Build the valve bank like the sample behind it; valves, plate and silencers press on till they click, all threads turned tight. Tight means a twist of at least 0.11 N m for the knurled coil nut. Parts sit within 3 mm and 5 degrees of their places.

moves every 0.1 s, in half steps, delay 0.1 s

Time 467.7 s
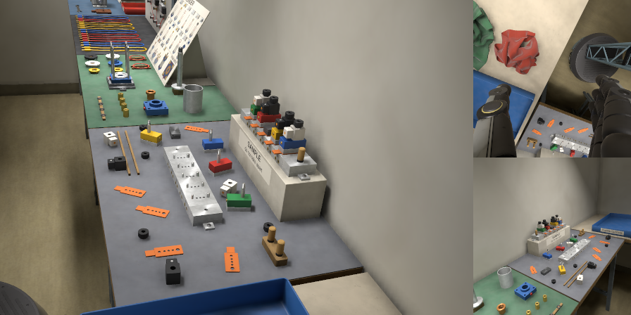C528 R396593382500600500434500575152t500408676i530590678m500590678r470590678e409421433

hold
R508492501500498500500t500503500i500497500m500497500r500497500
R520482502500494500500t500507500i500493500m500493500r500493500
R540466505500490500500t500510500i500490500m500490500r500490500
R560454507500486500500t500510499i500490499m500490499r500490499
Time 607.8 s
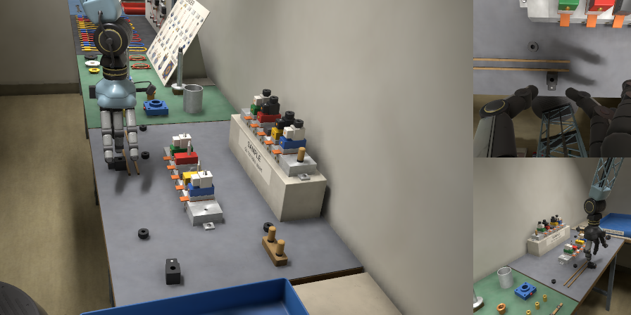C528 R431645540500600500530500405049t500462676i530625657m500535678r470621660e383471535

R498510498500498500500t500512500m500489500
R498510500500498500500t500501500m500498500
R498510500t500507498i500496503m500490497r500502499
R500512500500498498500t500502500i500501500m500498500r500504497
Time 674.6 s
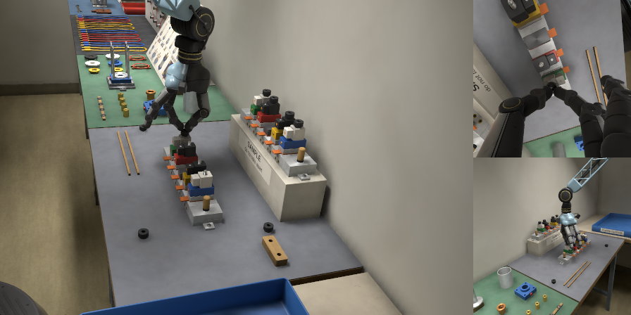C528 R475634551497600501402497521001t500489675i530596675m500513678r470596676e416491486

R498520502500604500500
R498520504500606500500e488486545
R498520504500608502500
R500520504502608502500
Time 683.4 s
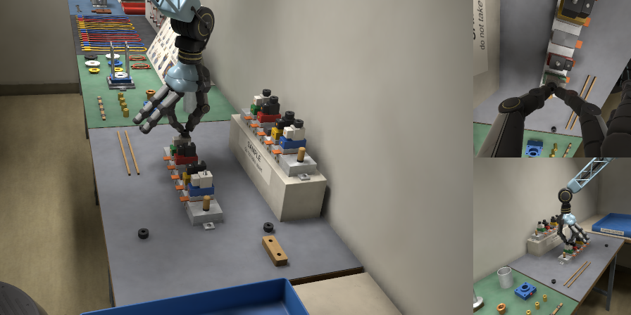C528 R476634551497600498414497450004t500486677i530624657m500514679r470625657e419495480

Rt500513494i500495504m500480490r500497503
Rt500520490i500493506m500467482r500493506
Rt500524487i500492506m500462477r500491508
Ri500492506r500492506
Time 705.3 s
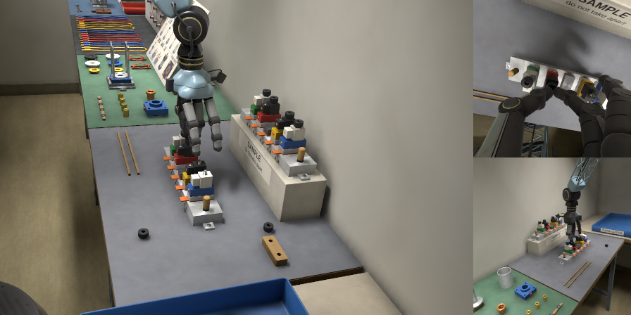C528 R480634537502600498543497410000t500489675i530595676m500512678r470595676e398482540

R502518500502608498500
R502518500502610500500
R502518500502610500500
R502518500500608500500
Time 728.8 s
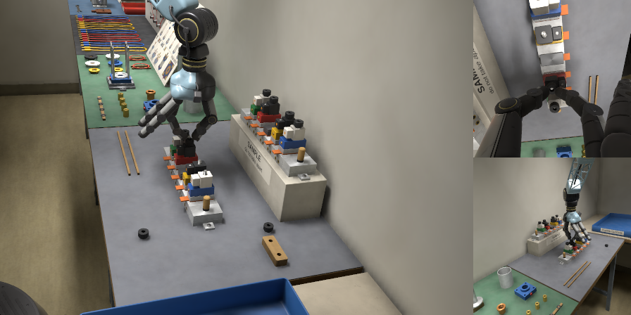C528 R480634537498600500401498486012t500482676i530622660m500516678r470624658e394496568

R502488498500496500500t500501500
R507480493500490500500t500501500
R519480478500472500500
R532488466500454500500
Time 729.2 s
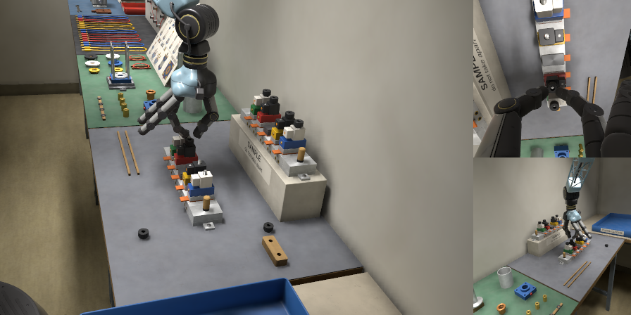C528 R481631537498600500402499480012t500481676i530624658m500517678r470625657e393495567

R547496449500434500500
R556502440500420500500
R563506433500412500500
R563508433498408500500
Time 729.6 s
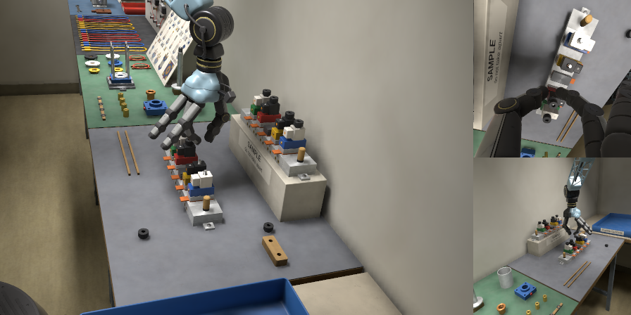C528 R491631526498600499423498436012t500481676i530624658m500517678r470625657e401494557

R563510433498408500500
R563510433500408498500
R563514431500408498500
R563516431500408498500
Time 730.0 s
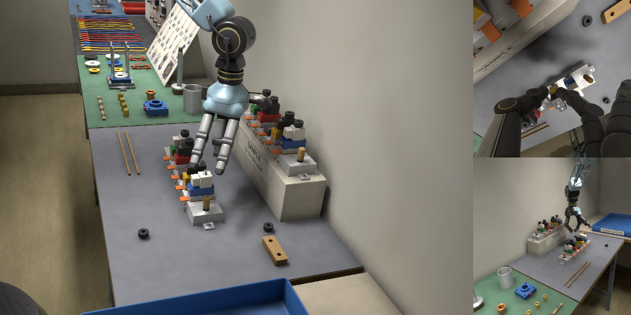C528 R504633512499600497480497402012t500481676i530624658m500517678r470625657e413497542

R561518433500408498500
R563520433500408498500
R561522431500408498500
R561526433500410498500
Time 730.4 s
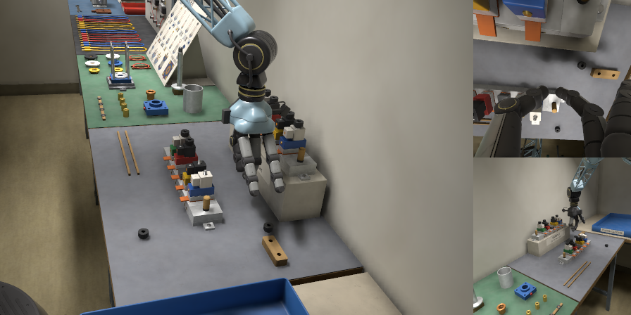C528 R517637498501600497545497411012t500481676i530624658m500517678r470625657e423502525

R560528435500412498500
R554530442500422498500
R544530453500434498500
R530528467500454498500
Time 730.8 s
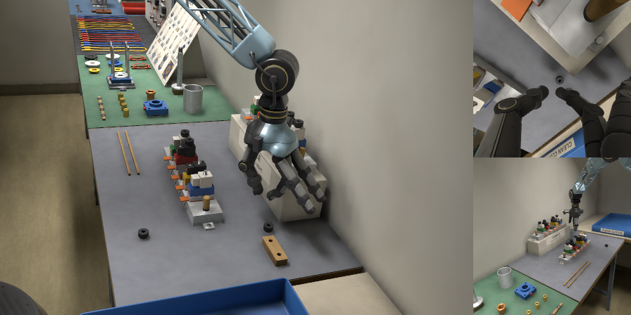C528 R529643485502600498587497451012t500481676i530624658m500517678r470625657e432510508

R519526480500472498500
R509518491500486498500
hold
hold
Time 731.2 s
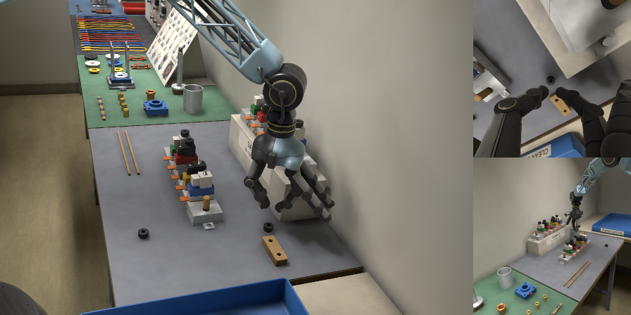C528 R533647482503600499595497469012t500481676i530624658m500517678r470625657e435516502

hold
hold
R500514500
R500530500
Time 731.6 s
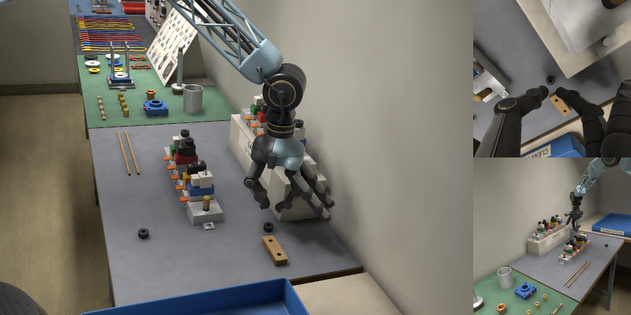C528 R533647482503600499595496469012t500481676i530624658m500517678r470625657e435516502

R500544500498502500500
R500546500
R500538500
R500528500
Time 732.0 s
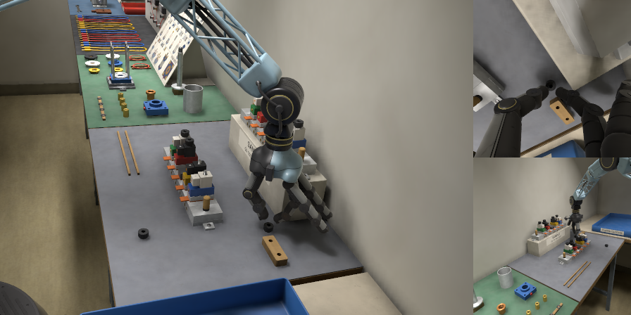C528 R533656482503600498595496468012t500481676i530624658m500517678r470625657e437520502

hold
hold
R500500500
hold
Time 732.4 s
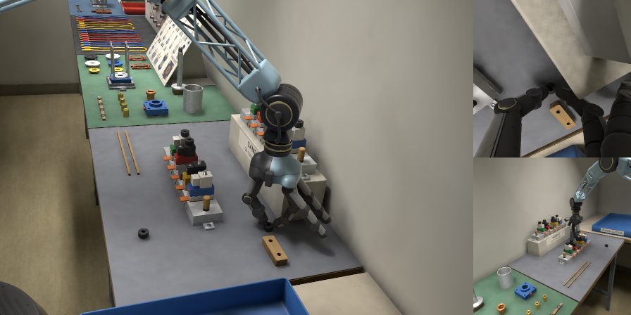C528 R533658482504600498595496468012t500481676i530624658m500517678r470625657e438522502

hold
Rt500502500i500501499m500499500
Rt500505500m500495500
Rt500505500
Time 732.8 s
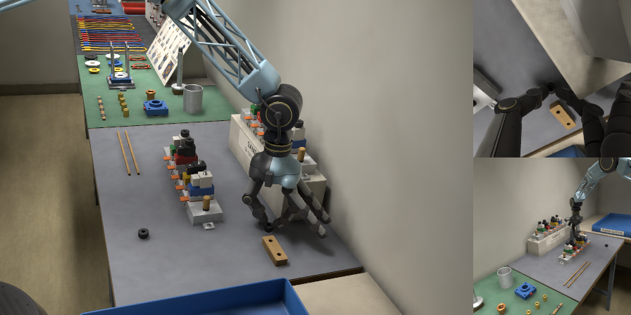C528 R533658482504600498595496468010t500482676i530623658m500516678r470625657e438522502

Rt500505500m500495500
Rt500505500m500498500
Rt500506500m500500499
Rt500504498m500493497r500499501
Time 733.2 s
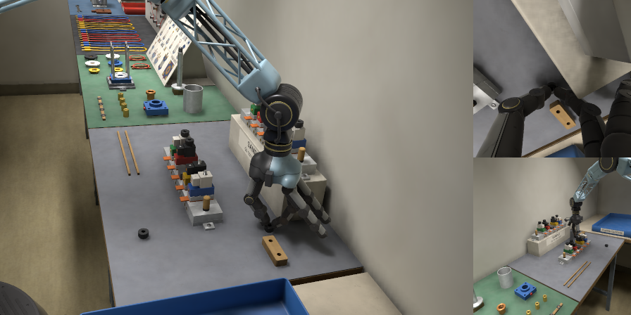C528 R533658482504600498595496468003t500487676i530623659m500513679r470625657e438522502

Rt500509495i500498501m500482492r500496503
Rt500515491i500494505m500472486r500492507
Rt500517491i500492506m500470485r500493506
Ri500494505r500492506
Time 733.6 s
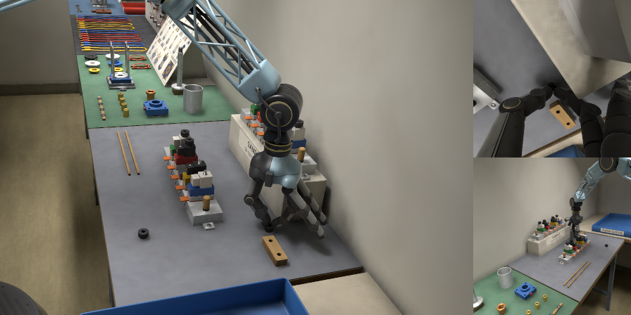C528 R533658482504600498595496468001t500489675i530616665m500513678r470620661e438522502

Ri500496503r500492506
Ri500498501r500492505
Rr500492505
Ri500499501r500492505
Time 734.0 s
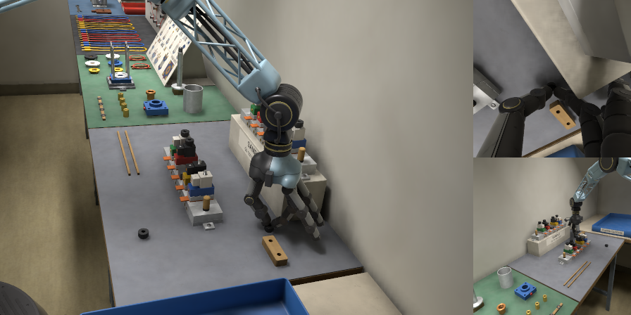C528 R533658482504600498595496468001t500489675i530609670m500513678r470609669e438522502

R500498500i500496503r500492505
R500486500
R500468500i500499500
R500442500
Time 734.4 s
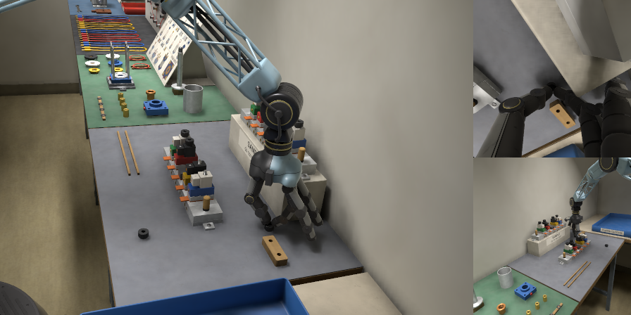C528 R533657482504600498595496468001t500489675i530606672m500513678r470601674e438522502

R498420500
R494400501500494500500
R486388502500482500500
R465398508500452502500
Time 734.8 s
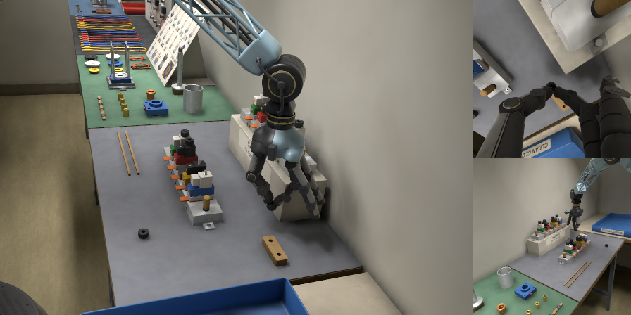C528 R532640482504600498596496471001t500489675i530601674m500513679r470600674e433513502

R442418513500422502500
R430444515500406502500
R429460517502404500500
R433474518502404500500
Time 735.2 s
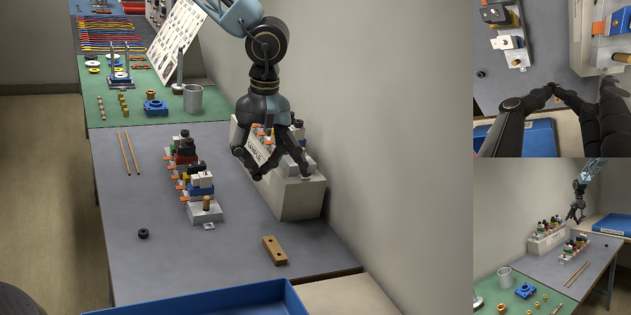C528 R520624484504600500597496525001t500489675i530601674m500513679r470600674e422496498

R435482520500402502500
R439486523500400502500
R442488525500400502500
R445492523500400500500
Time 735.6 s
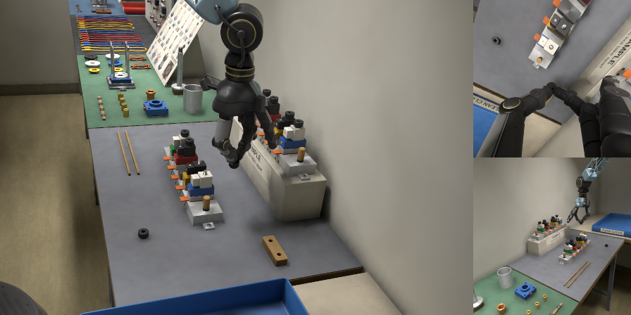C528 R507620489503600503557496582001t500489675i530601674m500513679r470600674e412486490

R448496526502398500500
R456498531502396502500
R462500532500396502500
R468502534500396500500
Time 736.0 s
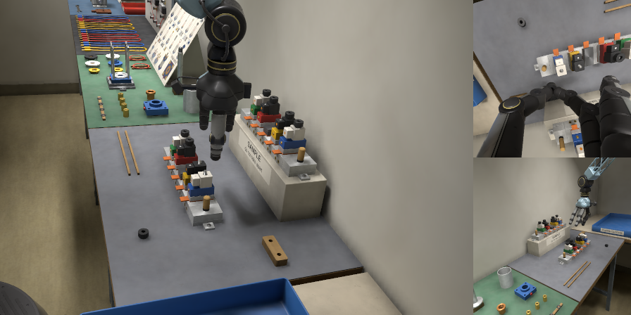C528 R497619495500600504486496599001t500489675i530601674m500513679r470600674e406481483

R469504536500394500500
R475506537500394500500
R481510540502396500500
R485514540502398500500
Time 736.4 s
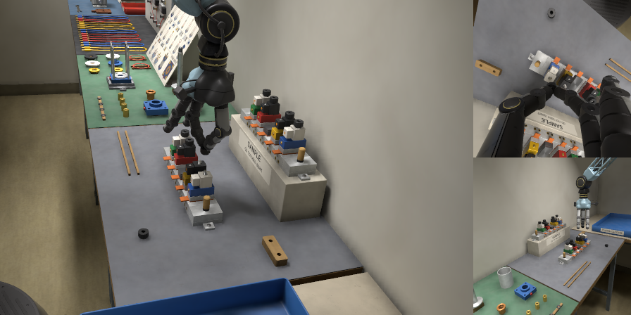C528 R491620502497600503422496562001t500489675i530601674m500513679r470600674e404481478

R487518539500398500500
R491520539500408500500
R494522535500422500500
R495524526500442500500
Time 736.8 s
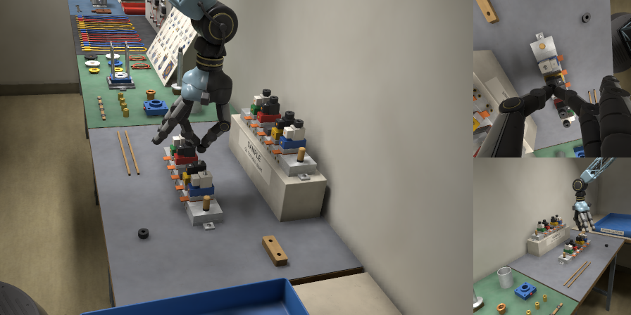C528 R489624510496600501400496498001t500489675i530601674m500513679r470600674e407484473

R496524516502462500500e516522482
R497518508502480500500e513518479
Re506510487
R500500500500498500500
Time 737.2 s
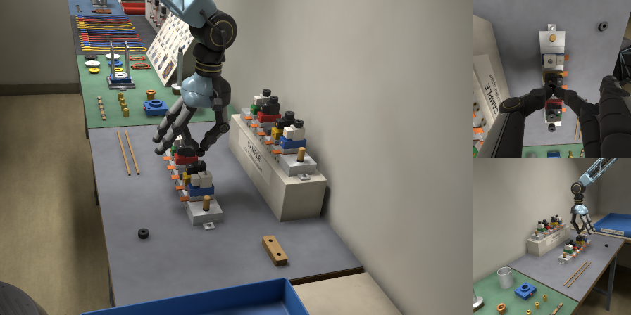C528 R488628513496600500404496473001t500489675i530601674m500513679r470600674e410488470

hold
hold
R500504502
R499508506498500498500
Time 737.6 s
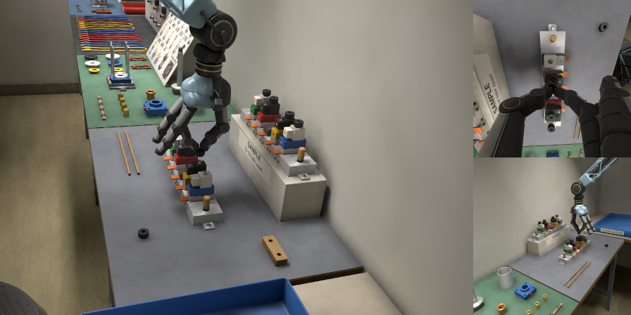C528 R488628513496600500404496473001t500489675i530601674m500513679r470600674e410489469

R501512506
R501514504
R500514500
R500514498
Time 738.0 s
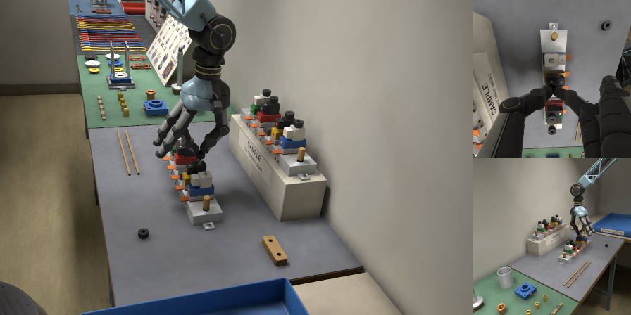C528 R488631514496600499404496473001t500489675i530601674m500513679r470600674e412489471

R500510500
hold
hold
hold
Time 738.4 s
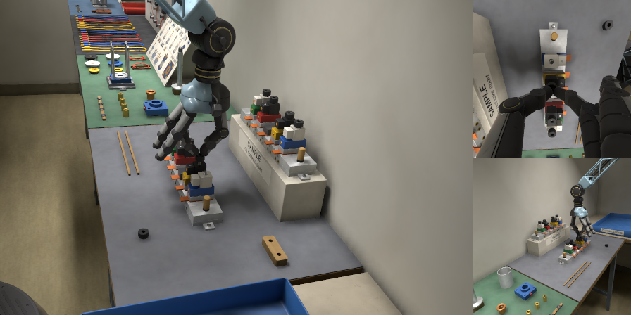C528 R488632514496600499404496473001t500489675i530601674m500513678r470600674e412490471

R500496500
R500488500
R500482500
R498480500
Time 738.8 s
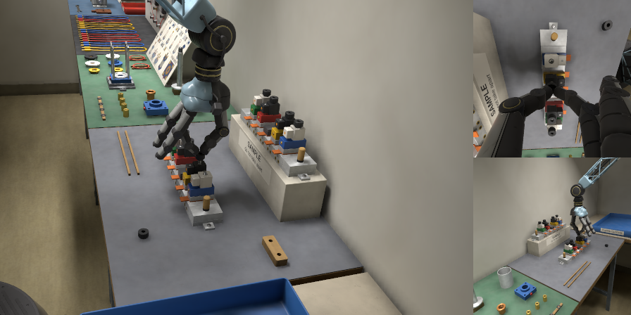C528 R488631514496600499404496473001t500489675i530601674m500513679r470600674e412490471

R500488498
hold
R500500500
hold
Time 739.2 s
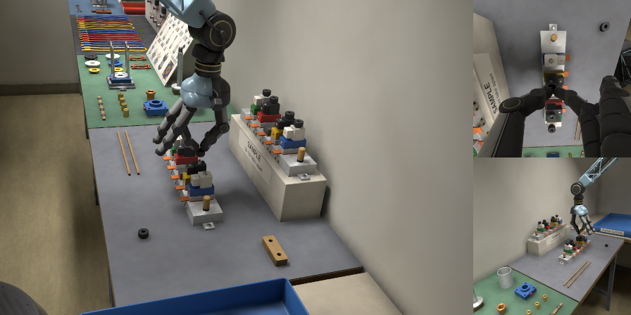C528 R488629514497600499404496473001t500489675i530601674m500513679r470600674e411488471

hold
hold
R498504500
R498510500
R498514500
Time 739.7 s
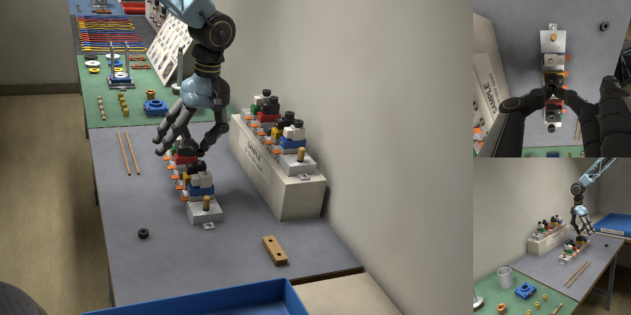C528 R488629514496600499404496473001t500489675i530601674m500513679r470600674e411488471

R500514500
R500512500
R500510500
R498506500
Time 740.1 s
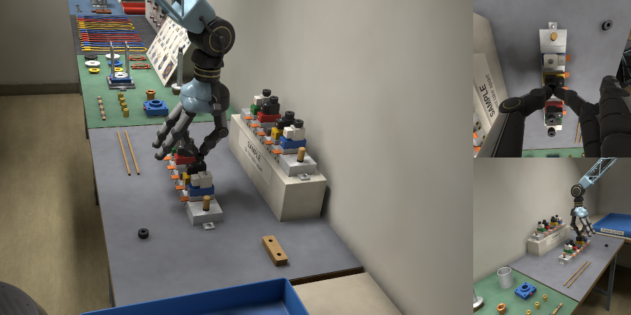C528 R488632514496600499404496473001t500489675i530601674m500513679r470600674e412490471

hold
hold
R500500502
hold
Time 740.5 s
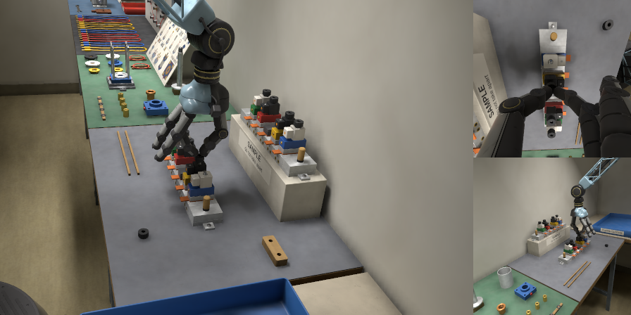C528 R488632514497600499404496473001t500488675i530601674m500513679r470600674e412490471

hold
R500500502
hold
hold
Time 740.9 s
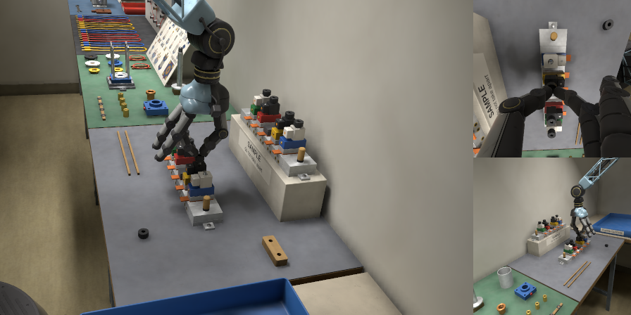C528 R488633514497600499404496473001t500488675i530601674m500513679r470600674e412490471

R500510502t500521489m500465480
R500520502500508502500t500522488m500464478
R500518502500542502500
R500516502500582502500
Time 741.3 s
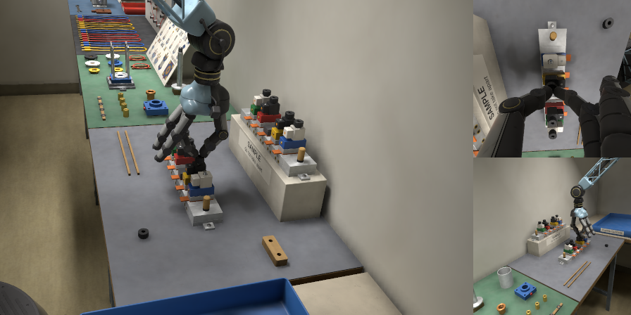C528 R488633514496600499403496477001t500489675i530601674m500513678r470600674e413491471

R500516502500604500500
R500516504500608500500
R500516504500608502500
R500516504500610502500
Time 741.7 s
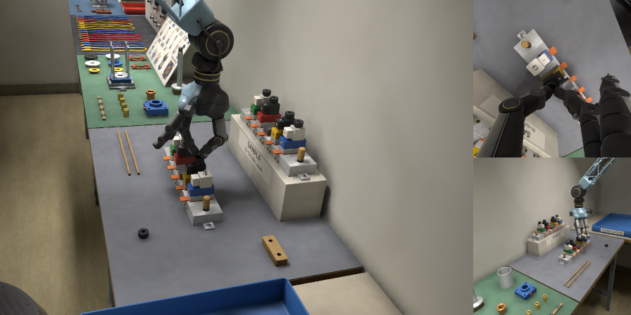C528 R488633514497600502412496547001t500489675i530601674m500513678r470600674e412487479

R500516504500610502500
R500516504500610500500
R501518504500608502500
R501518504502608502500
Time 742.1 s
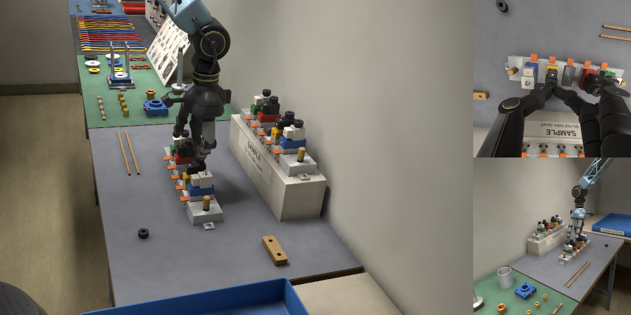C528 R488633514499600503470497595001t500488675i530601674m500512678r470600674e410484488

R501518504502608502500
R501516504500606500500
R501516506500606500500
R501518506500604500500
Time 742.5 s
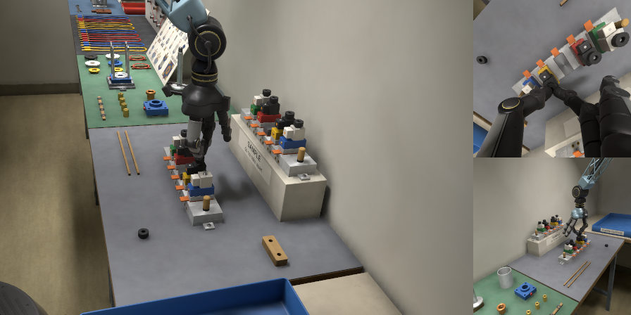C528 R489633514501600503544497590001t500488675i530601674m500512678r470600674e409482499

R501518504502604500500
R501518504500604500500
R501518504500604500500
R501518504500604500500
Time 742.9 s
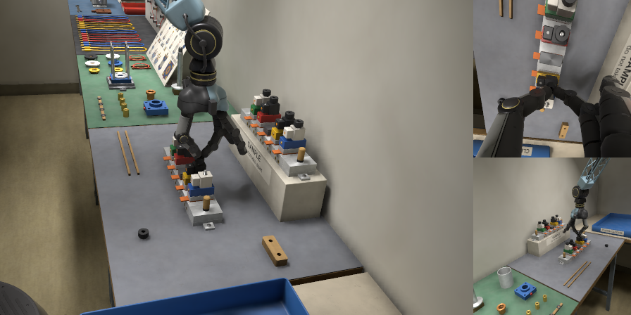C528 R489633513502600501593497536001t500488675i530601674m500512678r470600674e407481510

R500518504500604500500
R500518504500604500500
R500518504500604500500
R500518504500604500500
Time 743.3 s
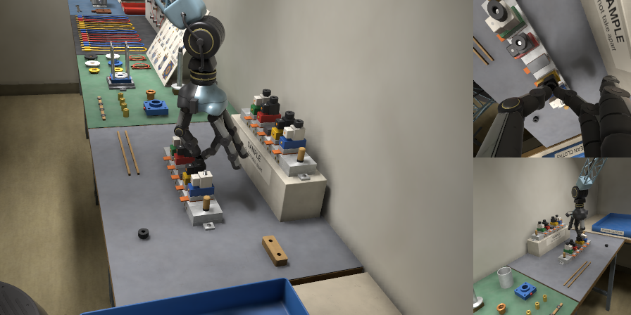C528 R489633513502600499593498464001t500488675i530601674m500512678r470600674e406483522

R501518504500604500500
R500518504498604500500
R500518504498604500500
R501518504498604500500
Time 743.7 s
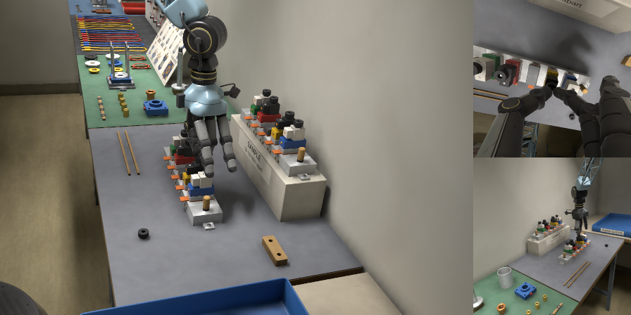C528 R488633513501600497545497411001t500488675i530601674m500512678r470600674e406486533

R501518504500604500500
R500518504500604502500
R500518504500604502500
R500518504498604502500
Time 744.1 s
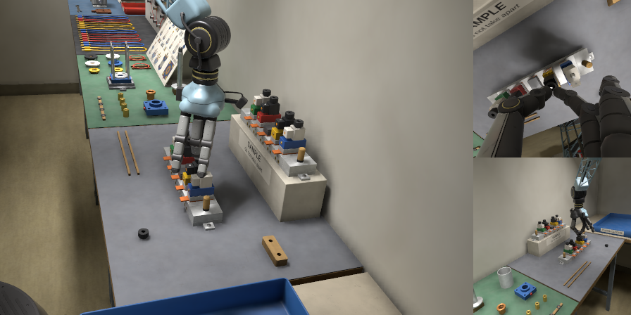C528 R488633513498600497473497404001t500488675i530601674m500512678r470600674e406491544

R500518504498604500500
R500518504500602500500
R500518504500602502500
R500518504500600502500
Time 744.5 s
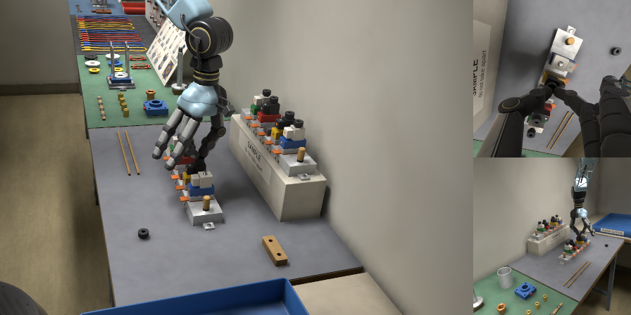C528 R488633513497600499415497447001t500488675i530601674m500512678r470600674e406497554

R500518504500600502500e506544545
R500518504500600502500
R500518504500578502500
R500518504500540502500
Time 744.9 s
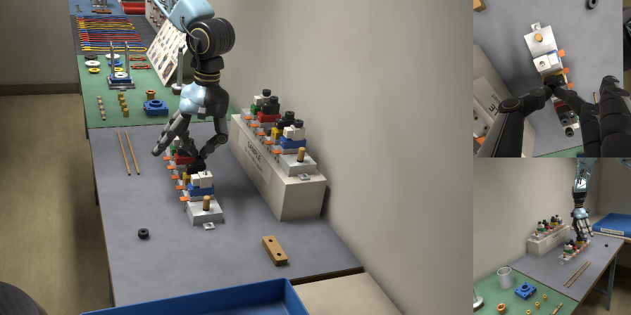C528 R488634513496600501401496514001t500488675i530601674m500513678r470600674e406504562

hold
hold
R500508502t500522489i500506497m500464479
R500500502t500516492m500472485r500506496
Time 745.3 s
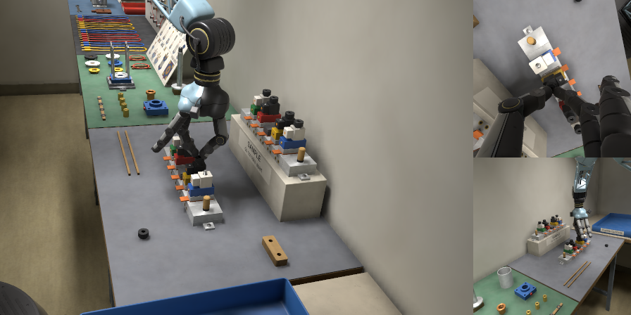C528 R488633513496600501403496524001t500488675i530602674m500512678r470600674e406505564

R500496502500492500500t500504498i500511493m500489495r500513492
R500492502500480500500t500496501i500515489m500501500r500521485
R500492500500450500500t500495501m500502500r500518486
R500496498500420500500t500495501i500509493m500504500
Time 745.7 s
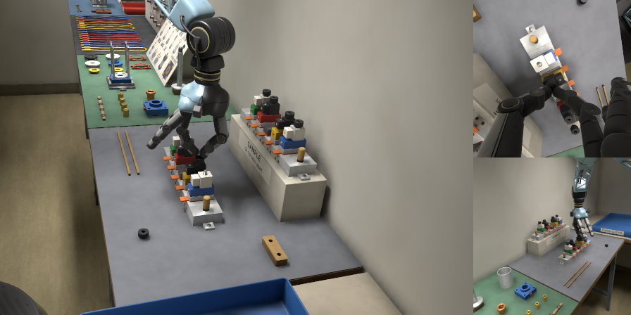C528 R488633514496600501401496514001t500487675i530615665m500511677r470617664e406504563

R500500498502404500500i500508493
R500500498502400500500t500499500i500505495m500501500r500502498
R500500500500400500500
R500500500500400498500i500504497
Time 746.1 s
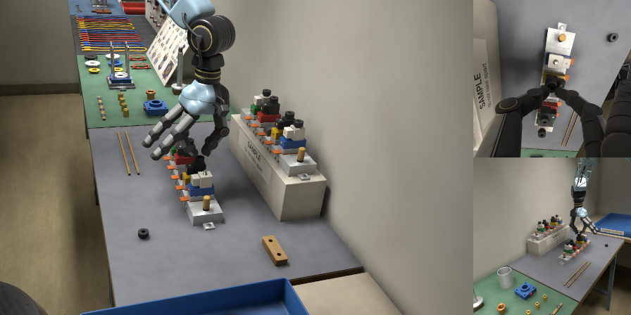C528 R488633513496600499415496448009t500483676i530622660m500515678r470624657e406498556

R500500500500398498500
R500500498502398500500i500504496
R500500498500400500500i500501499
R502500500500400500500
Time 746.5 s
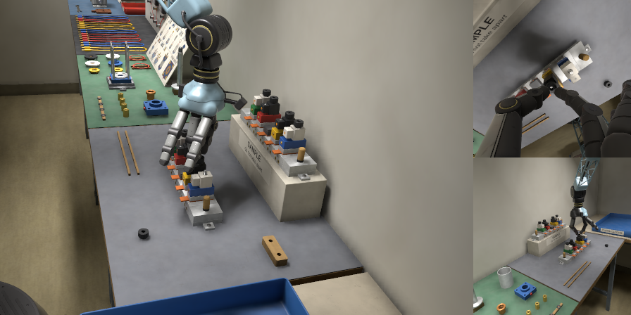C528 R488633513498600497471497404008t500483676i530625657m500515678r470624657e405492547

R500500502500400500500
R502500500502400500500
R500500500502400500500
R500498500502398498500
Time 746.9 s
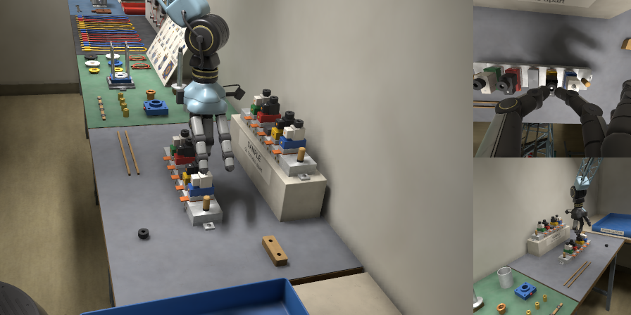C528 R489633513500600497542497409008t500483676i530625657m500515678r470624657e405487536

R500500500502398498500
R500500500502400500500
R500500500500400500500
R500500502500400500500
